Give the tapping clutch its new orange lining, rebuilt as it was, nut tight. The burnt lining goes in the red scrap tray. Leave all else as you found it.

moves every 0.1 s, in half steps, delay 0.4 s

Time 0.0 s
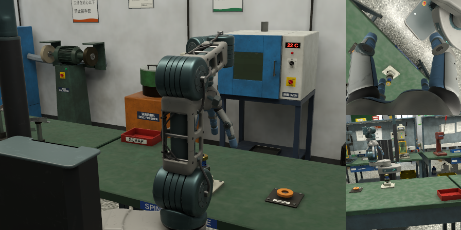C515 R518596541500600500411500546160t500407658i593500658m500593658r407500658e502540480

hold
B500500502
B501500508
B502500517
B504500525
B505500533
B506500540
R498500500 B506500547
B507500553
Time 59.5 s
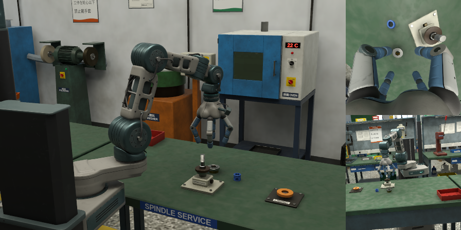C515 R533629640501600500402501518083t500449657i551500657m500551658r449500657e478544601

R481536455
R494538485
R500526500
hold
hold
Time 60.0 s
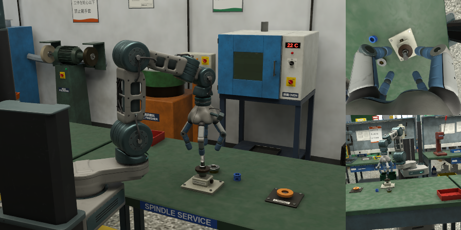C515 R523630616500600500402500518083t500449657i551500657m500551658r449500657e464540584

hold
R500518500t500505500i495500500m500495500r505500500
R500536500
R500544500t500505500m500495500r505500500
R498544500t500505500i495500500m500495500r505500500
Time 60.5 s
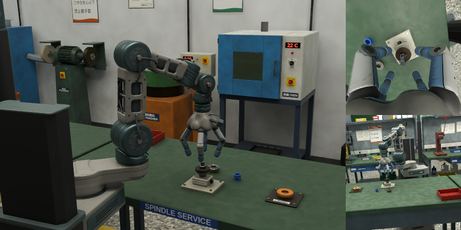C515 R523634616500600500402500518083t500449657i551500657m500551658r449500657e465540584

R500540500t500505500i495500500m500495500r505500500
R500536500t500505500i495500500m500495500r505500500
R500524500t500505500i495500500m500495500r505500500
R500514500t500505500i495500500m500495500r505500500
R500506500t500505500i495500500m500495500r505500500
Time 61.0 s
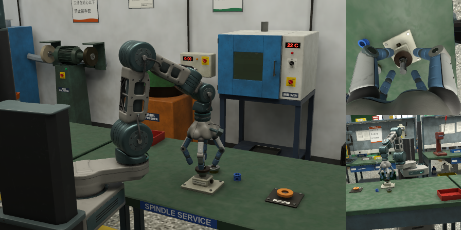C515 R523644616500600500402500518069t500456657i545500657m500544658r455500657e469541586

Rt500505500i496500500m500495500r505500500
Rt500505500i496500500m500495500r505500500
Rt500499500i496500500m500499500r505500500
Rt500499500i496500500r499500500
Rt500503499i498500499m500495498r503500499
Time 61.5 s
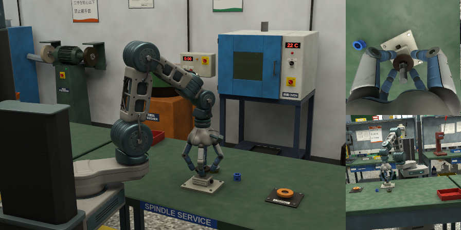C515 R523649616500600500402500518054t500464657i538500657m500537658r463500657e472541587

Rt500508498i492500497m500489497r510500497
Rt500511496i486500495m500483494r516500494
R500498500t500511496i485500495m500483494r517500494
R500480500m500483494
R500458500
R498440500
R498428500
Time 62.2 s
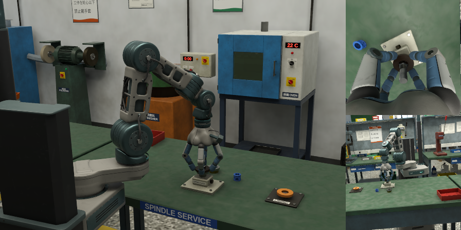C515 R523649616500600500402500518049t500467657i534500657m500535657r466500657e472541587

R499424504
R496428513500498500500
R482448541502496502500
R469470574502496502500
R462492593502494500500
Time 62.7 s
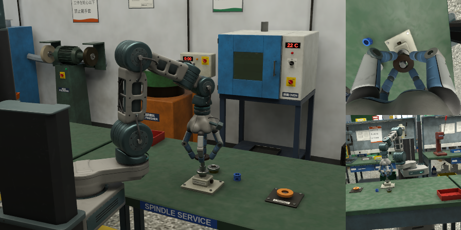C515 R523635616500600500402500518049t500467657i534500657m500535657r466500657e466540584

R457506600504492499500
R456510602506490499500
R456510602506490499500
R456512602506490499500
R458510602506488497500
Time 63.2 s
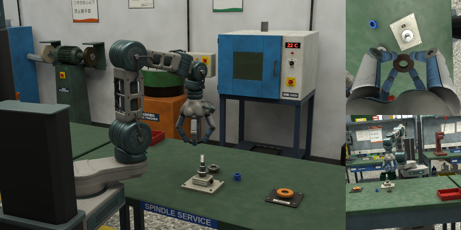C515 R516626632500600502401500514049t500467657i534500657m500535657r466500657e462540587

R456510602506488497500
R456510602508488497500
R455510600508490499500
R457510600506490499500
R458510602506488497500
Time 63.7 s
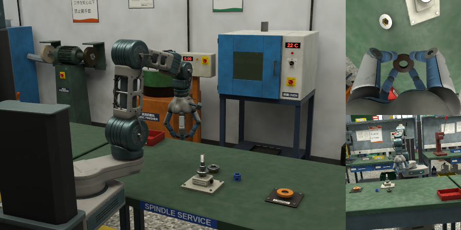C515 R505628659502600506400501504049t500467657i534500657m500535657r466500657e462541599

R456512602508488497500
R456510602508488497500
R457510600506490497500
R457512600506490497500
R457512600508488497500
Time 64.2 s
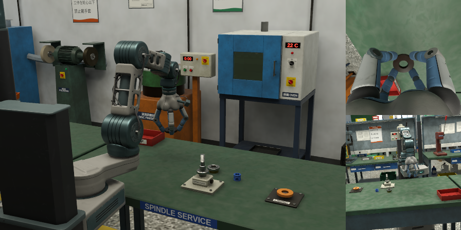C515 R493631687503599511400503494049t500467657i534500657m500535657r466500657e462543616

R457512600508488497500
R459514598508490497500
R459516598507490495500t500510497i486501495m501483494r515501495
R459516598505490495500i486501495m501483494r515501495
R459520596506490497500i486501495m501483494r516501495
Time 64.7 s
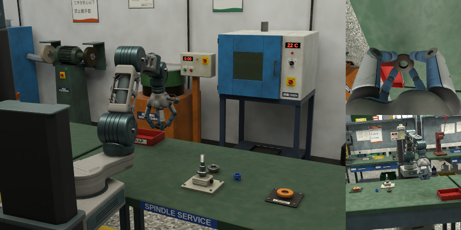C515 R481634714504599517401506484049t500467657i534500657m500535657r466500657e459549635

R460524593506492497500i486501495m501483494r516501495
R464528589506494497500i486501495m501483494r516501495
R467534582i486501495m501483494r515501494
R479536556504498497500i486501495m501483494r516501494
R490532528i486501495m501483494r516501494
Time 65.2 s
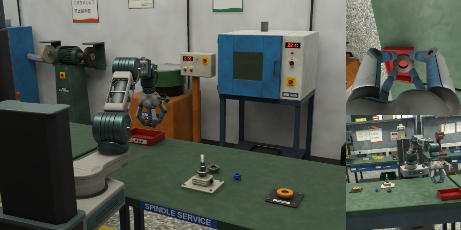C515 R470639740505598521404510475049t500467657i534500657m500535657r466500657e453562655

R499516508i486501495m501483494r515502494
R502506502i486502495m502483494r515502494
Ri486502495m502483494r515502494
Ri486502495m502483494r515502495
Ri486502495m502483494r515502495
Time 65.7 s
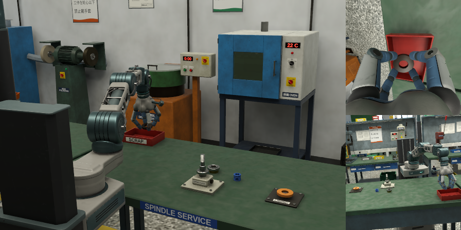C515 R464648755506597523404512473049t500467657i534500657m500535657r466500657e447579669

Ri486502495m502483494r515502495
R498508502i486502495m502483494r515502495
R497524509i486502495m502483494r515502495
R497542509i486502495m502483494r515502495
R499552506i486502495m502483493r515502494
R500550502i486502495m502483493r515502494
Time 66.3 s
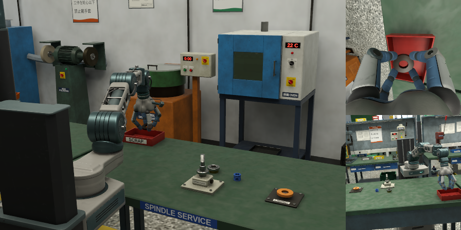C515 R464648755506597524404512473049t500467657i534500657m500535657r466500657e447579669

R500536500i486502495m502483494r515502495
R500520500i486502495m502483494r515502495
Ri486502495m502483494r515502495
R500502500i486502495m502483494r515502495
Ri486502495m502483494r515502495
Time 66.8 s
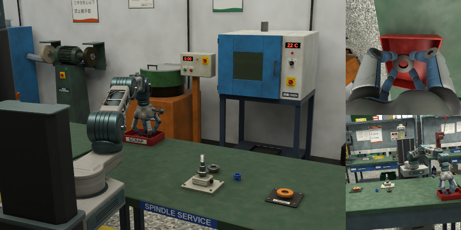C515 R464658756506597523404512473049t500467657i534500657m500534657r466500657e447584671

Ri486502495m502483494r515502495
Rt500505499i493501498m501491498r508501498
R502498500500502502500t500499500i501500500m500500499r501500500
R502498500500504502500t500498500i502500500m500502500r498500500
R502498500t500496500i504500500m500504500r496500500
R498488500500500500500t500490500i510500500m500510500r490500500
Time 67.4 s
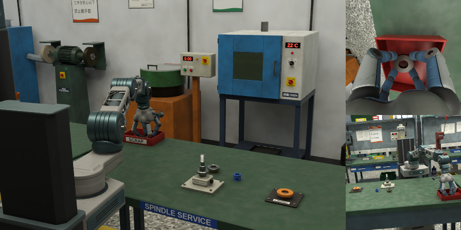C515 R464661756506597523404512473049t500467657i534500657m500535657r466500657e447585671

R498468500500496500500t500488500i511500500m500511500r488500500
R506448489m500508500r491500500
R520434472t500496500r496500500
R537438452
R554452431498502500500
